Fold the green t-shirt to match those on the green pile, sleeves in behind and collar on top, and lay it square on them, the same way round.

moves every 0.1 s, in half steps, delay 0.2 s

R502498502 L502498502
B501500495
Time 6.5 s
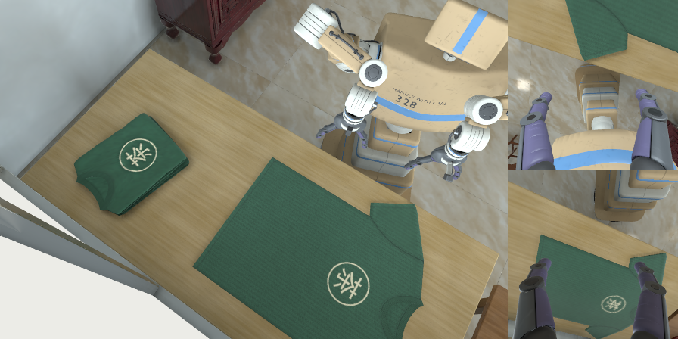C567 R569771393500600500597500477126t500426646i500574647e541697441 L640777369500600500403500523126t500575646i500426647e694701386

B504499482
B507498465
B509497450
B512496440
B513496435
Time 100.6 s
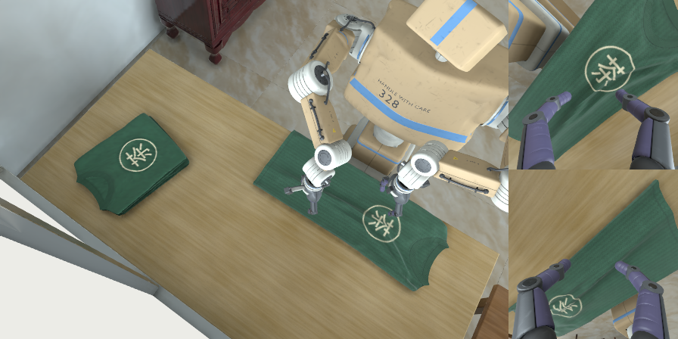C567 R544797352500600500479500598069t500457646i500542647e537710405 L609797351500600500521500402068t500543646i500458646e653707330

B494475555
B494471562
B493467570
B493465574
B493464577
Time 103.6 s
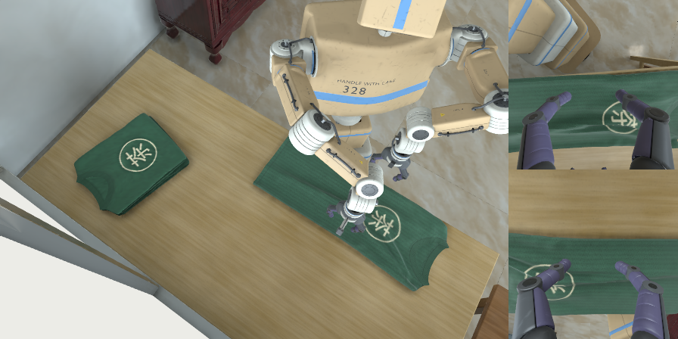C567 R573809336500600500418499558069t500457646i500542647e536716371 L612807381501600500581500441068t500543646i500458646e661713386

R500532502 L480532505500496500500
R500532502 L484534506
R498532502 L486536506500498500500
R498530502 L488536504
R498530504498500500500 L490538504
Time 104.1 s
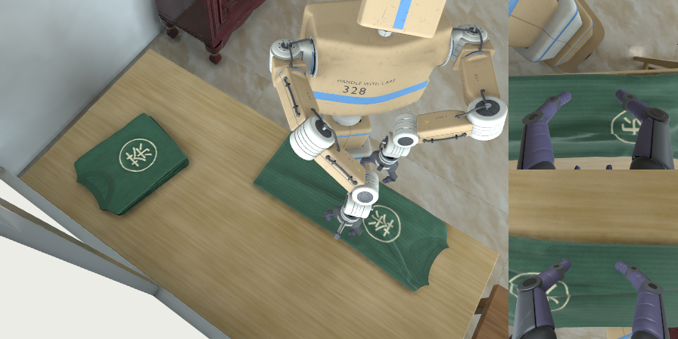C567 R573819336500600501417499556069t500457646i500542647e538723370 L607816382501600500583500444068t500543646i500458646e654721385

R500528504 L492536504
R500526504 L494532502
R500518502 L496526502
R500510502 L500516502
L502508502
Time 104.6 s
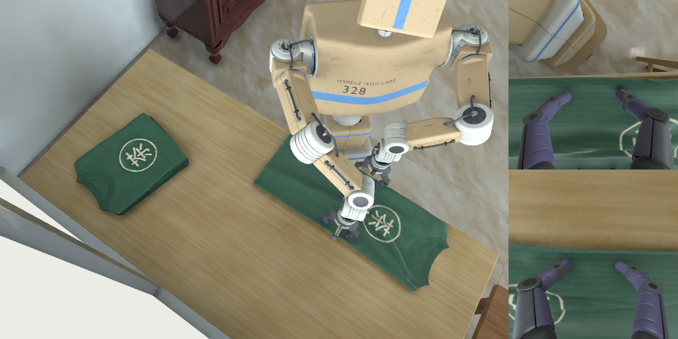C567 R572827336500600500417499556069t500457646i500542647e538728370 L604826382500600501583500444069t500543646i500458646e650728385

R502498504
hold
R500498504i500501500
Li500499501
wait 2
R500500502t500499501 L500500502
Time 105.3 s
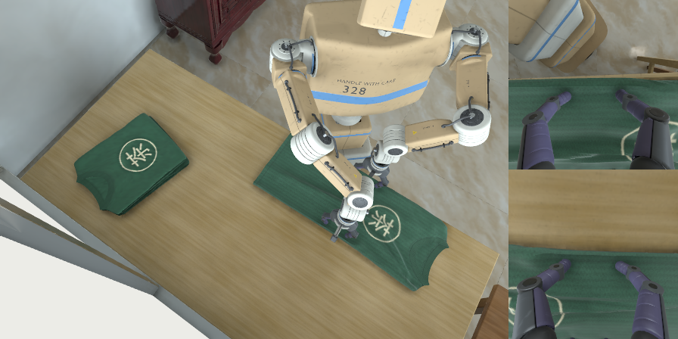C567 R572828336500600500417500556069t500457646i500543647e539730370 L604828382500600500583500444069t500543646i500457647e649730385

R500502502 L500504502
R500502504
Lt500501501i500499500
Rt500499500
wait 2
Lt500501500i500498500
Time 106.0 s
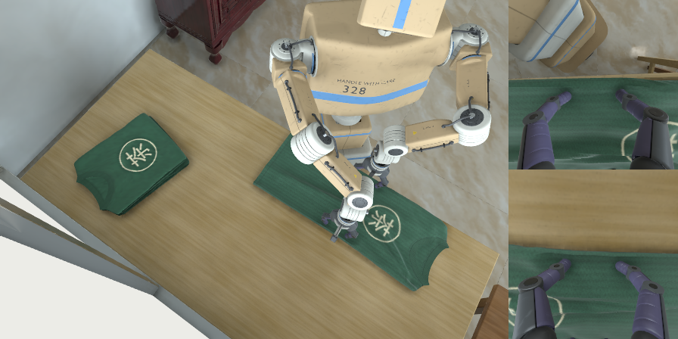C567 R572828336500600500417500556069t500457646i500543646e539730370 L604828382500600501583500444069t500543646i500458646e650731385

R500502504i500499500 Li500500501
Rt500505500i500492500 Lt500496500i500507500
Rt500510499i500485499 Lt500491499i500514499
Rt500514498i500480497 Lt500488499i500518498
Rt500512498 Lt500488499i500516498
Rt500509499i500490499 Lt500491499
L500502504i500505500
Rt500501501i500501502 Lt500498500i500500501
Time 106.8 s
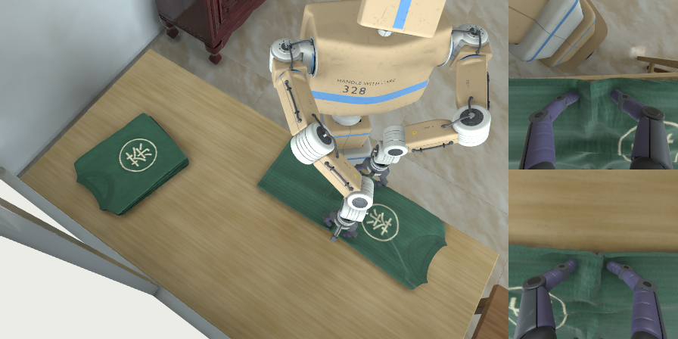C567 R573828336500600500417500556042t500468645i500526644e539730370 L604828382500600500583500444045t500533646i500472645e649731385

Rt500495501i500508502 Lt500504501i500493502
Rt500491501i500513502 Lt500508501i500488502
Rt500491501i500513501 Lt500508501i500487502
Rt500492501i500512501 Lt500508501i500487501
Rt500494501i500510501 Lt500506501i500489501
